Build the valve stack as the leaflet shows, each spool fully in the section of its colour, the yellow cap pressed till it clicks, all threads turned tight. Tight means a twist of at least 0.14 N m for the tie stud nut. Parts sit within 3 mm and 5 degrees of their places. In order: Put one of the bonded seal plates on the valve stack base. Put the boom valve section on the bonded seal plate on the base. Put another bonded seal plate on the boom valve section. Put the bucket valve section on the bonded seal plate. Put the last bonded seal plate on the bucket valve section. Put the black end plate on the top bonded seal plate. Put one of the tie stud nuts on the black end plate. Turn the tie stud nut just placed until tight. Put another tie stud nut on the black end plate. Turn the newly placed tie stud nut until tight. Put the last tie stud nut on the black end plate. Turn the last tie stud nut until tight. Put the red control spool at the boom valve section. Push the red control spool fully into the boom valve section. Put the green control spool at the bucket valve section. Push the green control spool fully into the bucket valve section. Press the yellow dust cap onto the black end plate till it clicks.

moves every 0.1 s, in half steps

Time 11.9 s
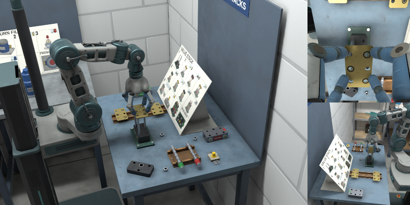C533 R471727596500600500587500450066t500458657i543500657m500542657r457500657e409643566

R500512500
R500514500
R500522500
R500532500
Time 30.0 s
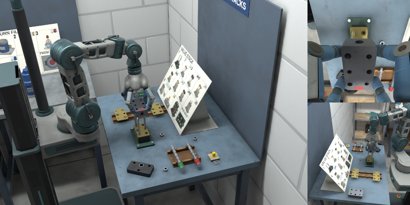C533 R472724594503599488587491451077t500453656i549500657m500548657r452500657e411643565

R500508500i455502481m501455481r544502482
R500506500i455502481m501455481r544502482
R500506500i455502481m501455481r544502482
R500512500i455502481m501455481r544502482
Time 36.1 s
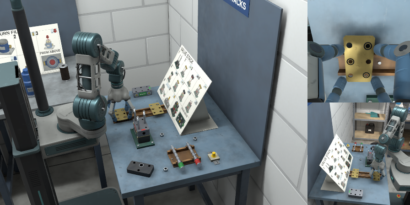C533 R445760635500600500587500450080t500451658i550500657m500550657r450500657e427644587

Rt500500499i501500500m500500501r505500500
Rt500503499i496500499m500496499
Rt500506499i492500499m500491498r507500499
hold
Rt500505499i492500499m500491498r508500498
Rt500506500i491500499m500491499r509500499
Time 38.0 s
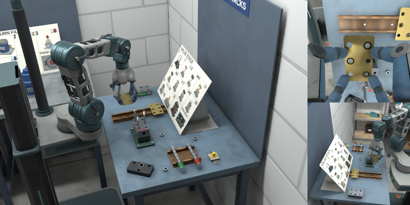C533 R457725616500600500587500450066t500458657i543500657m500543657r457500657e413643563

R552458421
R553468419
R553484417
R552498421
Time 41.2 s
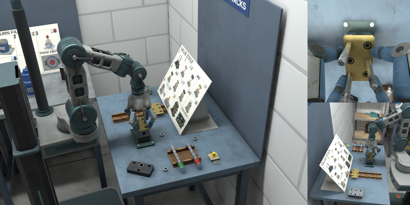C533 R473745592500600500587500450069t500456657i544500657m500544657r456500657e416643568

Rt500492501i507500501m500508501r493500501
Rt500496500i504500500m500505500
Rt500499500i502500500m500502500r498500500
hold
R500482500t500492500i508500500m500508500r492500500
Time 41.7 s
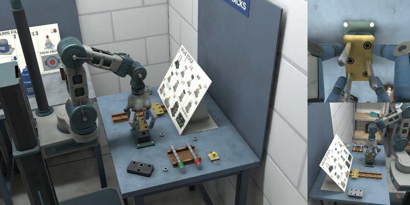C533 R473745592500600500587500450081t500450657i549500657m500550658r450500658e416643568

R500450500
R499420504500496500500t500494500m500506500
R496404507502490499500
R488412528505478497500
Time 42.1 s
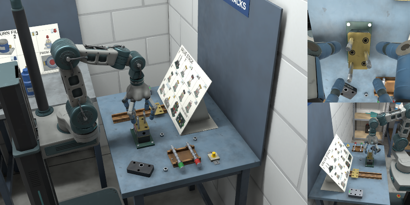C533 R472730593501600501588500453095t500443657i557500657m500557658r443500658e409643565

R474436559507466498500
R466464586509458496500
R465486598510454494500
R469502601510454494500
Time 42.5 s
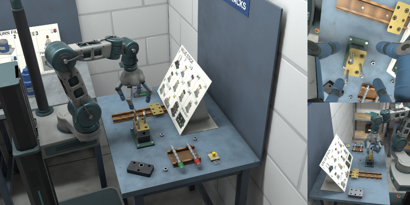C533 R466721608504600507598498479096t500442657i557500657m500557658r443500658e406644562

R472512604510454492500e531494508
R478518606510454492500
R478520604511454491500
R488524607511454489500
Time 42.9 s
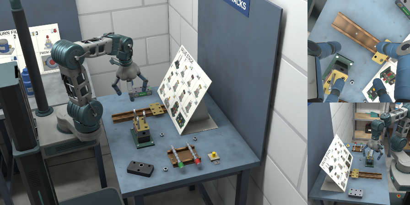C533 R462724630506599515599492511096t500442658i557500657m500557658r443500658e414643565

R490528605509454488500
R491528603509456488500
R497532603510456486500
R503536602510456484500
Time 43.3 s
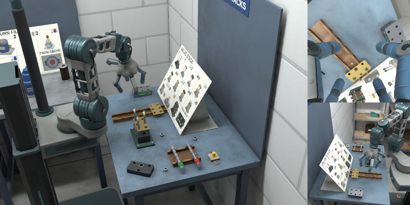C533 R460730652509597523589482542096t500442658i557500657m500557658r443500658e424643576

R506536601509456484500
R510538600507456483500
R515542597507456481500
R519546590507458481500
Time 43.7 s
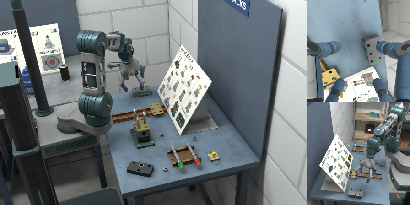C533 R462738673511595530569470566096t500442658i557500657m500557658r443500658e432644592

R520550578507462481500
R516542556506472487500
R510522525504486493500
hold
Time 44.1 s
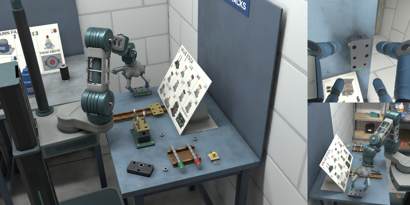C533 R466746685513592536551463577096t500442658i557500657m500557658r443500658e437646604

R501500498
hold
R507512514488500505500
R518532534468500512500
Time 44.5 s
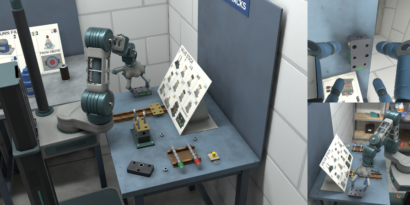C533 R466746685513592536551463578096t500442658i557500657m500557658r443500658e437647606

R523554546452500516500
R518566540450500517500
R510560523461500514500
R504546509
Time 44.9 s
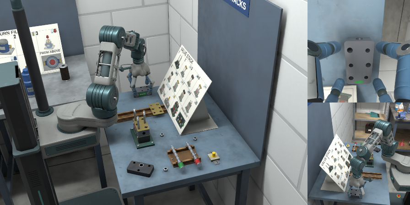C533 R469759692500600502553498585096t500442658i557500657m500557658r443500658e447657633

R500530500t500505500i495500500m500495500r505500500
R499512498501502498500
Rt500505500i495500500m500495500r505500500
R500500500500500500500t500505500i495500500m500495500r505500500
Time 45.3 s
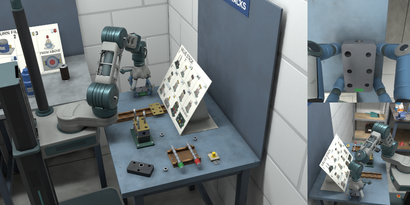C533 R469763693500600500554500584087t500447658i553500657m500553658r447500658e448658636

R501498498t500505500i495500500m500495500r505500500
Rt500499500i499500500m500499500r505500500
Rt500506499i490500499m500490498r509500498
Rt500518496i472500493m500472493r526500493
R500500500t500529491i457500484m500457484r542500484
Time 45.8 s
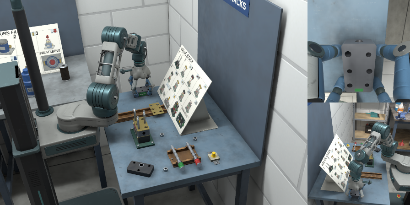C533 R469763692500600500554500584078t500452657i549500657m500549657r452500657e448658635

Rt500531489i453500480m500453480r546500481
hold
Rt500529490r544500481
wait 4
R500496500
hold
hold
R502468494500506500500
R500440484500514500500
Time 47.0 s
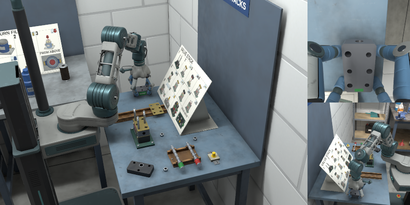C533 R470759692500600500556500583077t500452657i549500657m500549657r452500657e448658634

R502422453500526500500
R501418421500538500500
R503424404500546500500
R502432399500548500500
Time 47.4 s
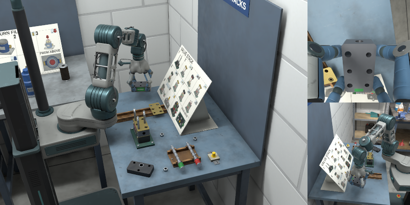C533 R470745675500600500577500564077t500452657i549500657m500548657r452500657e444649618

R503442395500546500500
R502444393500546500500
R503446391500546500500
R502450393499546502500
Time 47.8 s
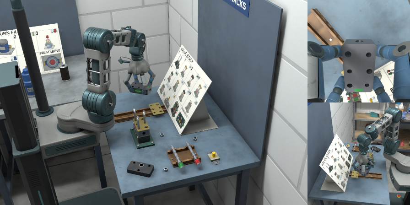C533 R471734653501600501594499535077t500452657i549500657m500548657r452500657e437644597

R502454393499548502500
R503454391498548499500
R503456389498546499500
R503458389500546500500
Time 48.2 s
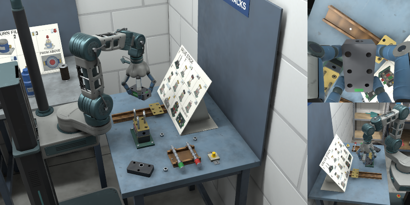C533 R471726630500600500600500501077t500452657i549500657m500548657r452500657e427643579

R503460389500546500500
R504462387500546500500
R504470387498546501500i455501480m501455480r544501481e446498456
R503478391498546501500i455501480m501455480r544501481
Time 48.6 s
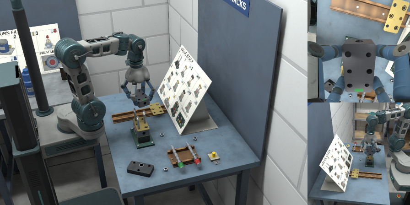C533 R472721609500600500596500471077t500452657i549500657m500549657r452500657e414643567

R500494407500540500500i455501480m501455480r544501481
R502508432500530500500i455501480m501455480r544501481
R503508466498518499500i455501480m501455480r544501481
R501500488i455501480m501455480r544501481
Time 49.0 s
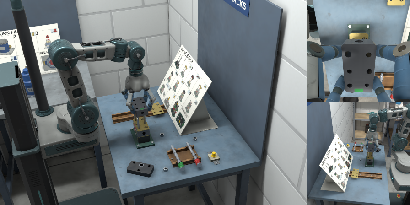C533 R472723594500600500586500449077t500452657i549500657m500549657r452500657e408643565

Ri455501480m502455480r544501481
Ri455501480m502455480r544501481
Ri455501480m502455480r544501481
Ri455501480m502455480r544501481
R499496502i455501480m502455480r544501481
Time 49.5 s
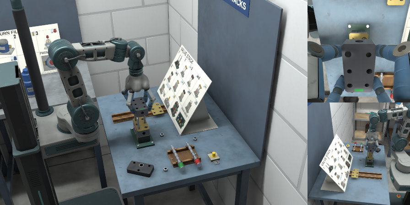C533 R472723594500600500586500450077t500452657i549500657m500549657r452500657e408643565

R500504500500498500500i455501480m502455480r544501481
R498508499t500528491i455501480m502455480r544501481
R498508499i455501480m502455480r544501481
R498506499i455501480m502455480r544501481
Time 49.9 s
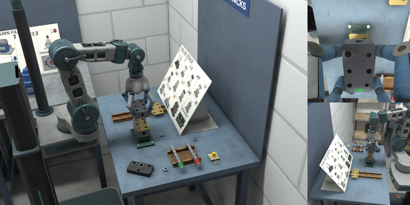C533 R472725594500600500587500450077t500452657i549500657m500548657r452500657e408643565

R500506500i455501480m502455480r544501481
R500510500i455501480m502455480r544501481
R499520502i455501480m502455480r544501481
R499534502i455501480m502455480r544501481
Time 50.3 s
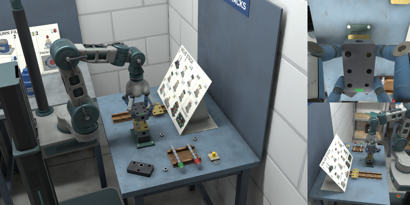C533 R472730594500600500587500450077t500452657i548500657m500548657r452500657e409643565

R500548500i455501480m502455480r544501481
R500550500i455501480m502455480r544502481
R500542500i455502480m502455480r544502481
R500524500i455502480m502455480r544502481
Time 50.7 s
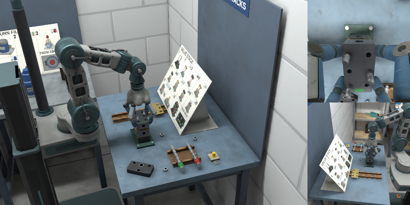C533 R472741594500600500587500450077t500452657i548500657m500548657r452500657e413643567

R500508500i455502480m502455480r544502481
Ri455502480m502455480r544502481
Ri455502480m502455480r544502481
Ri455502480m502455480r544502481
R499498502t500515496i475501493m501476493r524501493
Rt500501500i501500500m500501500r501500500
Rt500498500i502500500m500502500r498500500
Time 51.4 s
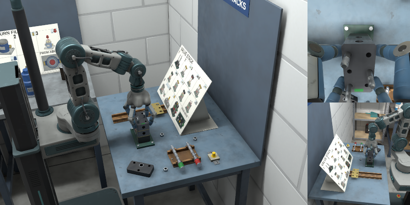C533 R472742594500600500587500450080t500451657i550500657m500550657r451500657e414642568

Rt500496500i504500500m500504500r496500500
hold
hold
R501484498
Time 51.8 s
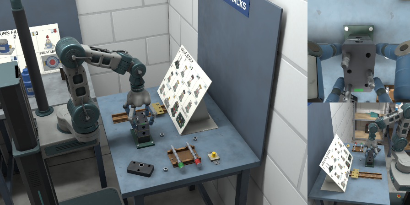C533 R472742594500600500587500451087t500448657i553500657m500553657r447500657e414642568

R500452500
R498424499502500499500
R499408504505500497500
R502408517505500495500t500500501i499500500m500499500
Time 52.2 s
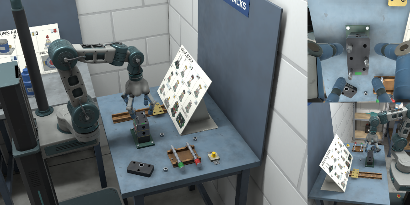C533 R472725595502600502587499451087t500447657i553500657m500553657r447500657e408643565

R507420543508500492500
R510452569511500491500
R514488587513500489500
R516520593513500489500
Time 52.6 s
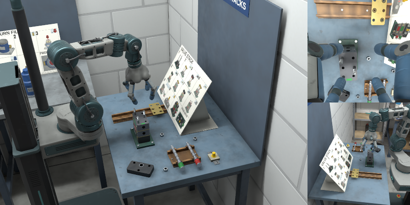C533 R475718610510599510587496450086t500447658i553500657m500553657r447500657e408644564

R517540592513502489500
R518552586513500489500
R519560582513500489500
R519566576513500489500
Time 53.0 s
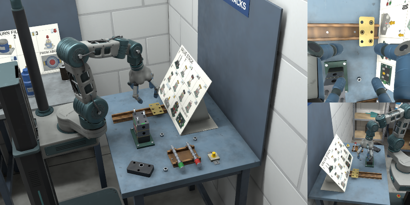C533 R479727626516597517586495449086t500447658i553500657m500553657r447500657e416643569

R519572569513500489500
R520576557511500489500
R522576547511500489500
R516558531509500490500
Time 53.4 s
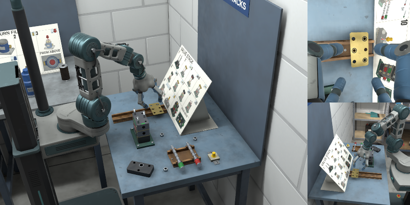C533 R484744640524594526586492449086t500447658i553500657m500553657r447500657e426643578

R507528512505500495500
hold
hold
hold
hold
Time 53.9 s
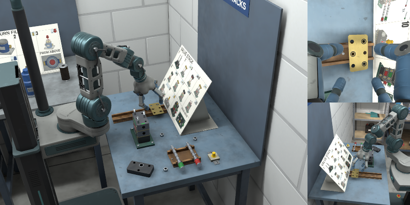C533 R484746641526593527585492449086t500447658i553500657m500553657r447500657e428643580

hold
R502502499
hold
hold
hold
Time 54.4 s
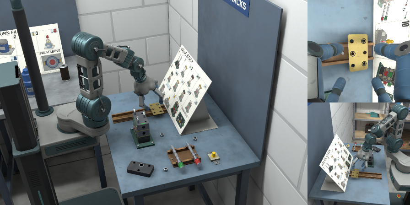C533 R484746641525593527585492449086t500447658i553500657m500553657r447500657e428643581

R512518516484500514500
R527538530467500530500e585522593
R530552535461500537500
R519554522464500532500
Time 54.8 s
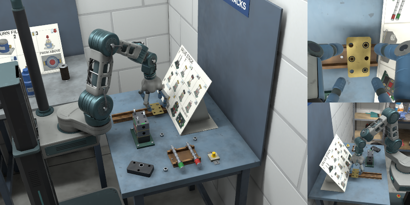C533 R488754645505600506587498450086t500447658i552500657m500553657r447500657e442646596

R509546511478500519500
R505536505t500505500i495500500m500495500r505500500
R501518498
R499504498t500505500i495500500m500495500r505500500
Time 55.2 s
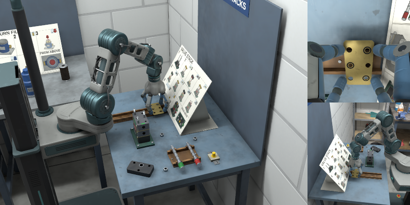C533 R489760646500600500587500450079t500451658i549500657m500549657r451500657e450650605

Rt500501500i495500500m500495500r505500500
Ri501500500m500501500r505500500
Rt500504499i495500499m500495499r505500499
Rt500506499i492500499m500492499r507500499
hold
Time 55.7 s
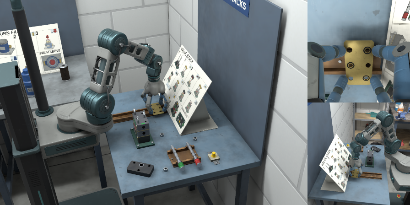C533 R489760646500600500587500450073t500454657i546500657m500546657r454500657e450650605

R500502500t500506499i491500499m500491499r509500499
Rt500507499i490500498m500490498r510500498
Rt500507499i490500498m500490498r510500498
R500500500t500508498i489500497m500489497r511500497
R500480500i487500497m500487497r512500497
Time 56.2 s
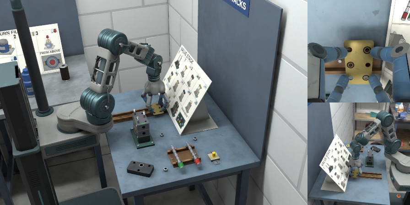C533 R489760646500600500587500450066t500458657i543500657m500543657r458500657e450650605

R499452498t500509498i486500497m500486497r514500497
R497424489m500485496r514500496
R494412478
R488412460
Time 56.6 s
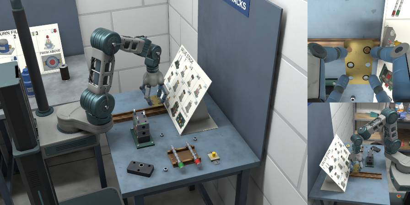C533 R488744643500600500587500450066t500458657i543500657m500543657r458500657e444646598

R482418445
R477428432
R475436423
R473448416
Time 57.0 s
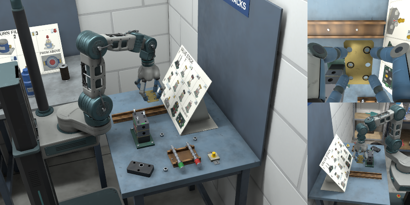C533 R484730630501600500587500450066t500458657i543500657m500543657r458500657e432643584

R472456414
R471466409
R469474407
R470484405
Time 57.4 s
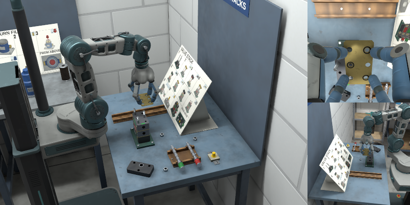C533 R477722609500600501587500450066t500458657i543500657m500543657r458500657e419643572

R471494409
R477506425
R482516445
R491514471
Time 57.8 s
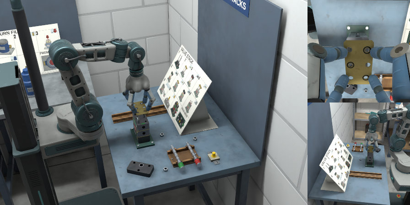C533 R472724595500600500587500450066t500458657i543500657m500543657r458500657e408644566

hold
R500500500e503494495
hold
hold
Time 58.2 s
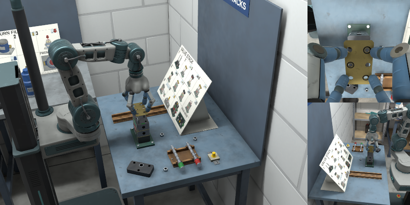C533 R472724594500600500587500450066t500458657i543500657m500543657r458500657e408643565

hold
hold
hold
R500508500
R500516500
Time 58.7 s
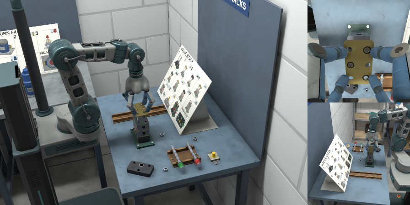C533 R472725594500600500587500450066t500458657i543500657m500543657r458500657e408643565

R500516500
R500512500
R500510500
R500512500
